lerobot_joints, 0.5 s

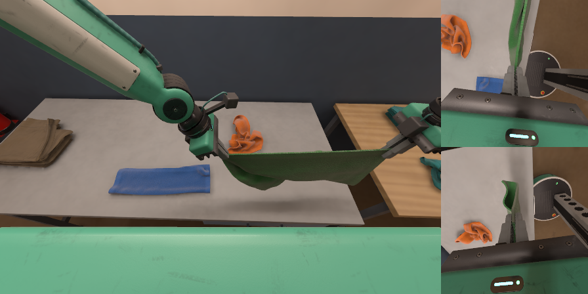R joints 37 100 -31 128 105 -88 -58, 372 -448 1170, -2 9 -100, -100 0 2, 5. L joints 142 14 -137 133 137 -13 158, 375 -11 1159, 0 -47 -88, -100 0 0, 3. Torso joints 757. Base. Head 0 54. Camera 127 -2 1538, 58 0 -81, 0 -100 0
{"right_j1.pos": 37.2, "right_j2.pos": 99.7, "right_j3.pos": -31.1, "right_j4.pos": 127.9, "right_j5.pos": 104.6, "right_j6.pos": -88.5, "right_j7.pos": -57.6, "right_grip.pos": 5, "left_j1.pos": 142.2, "left_j2.pos": 14.0, "left_j3.pos": -137.1, "left_j4.pos": 133.2, "left_j5.pos": 136.8, "left_j6.pos": -13.5, "left_j7.pos": 158.4, "left_grip.pos": 2, "t1.pos": 757.2, "forward.pos": 0.0, "left.pos": 0.0, "turn_left.pos": 0.0, "pan.pos": 0.0, "tilt.pos": 54.3}

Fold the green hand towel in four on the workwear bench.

{"right_j1.pos": 37.3, "right_j2.pos": 99.9, "right_j3.pos": -31.1, "right_j4.pos": 127.6, "right_j5.pos": 104.6, "right_j6.pos": -88.5, "right_j7.pos": -58.0, "right_grip.pos": 7, "left_j1.pos": 142.3, "left_j2.pos": 13.9, "left_j3.pos": -137.1, "left_j4.pos": 133.2, "left_j5.pos": 136.9, "left_j6.pos": -13.7, "left_j7.pos": 158.5, "left_grip.pos": 0, "t1.pos": 757.3, "forward.pos": 0.1, "left.pos": 0.2, "turn_left.pos": 0.0, "pan.pos": 0.0, "tilt.pos": 54.3}
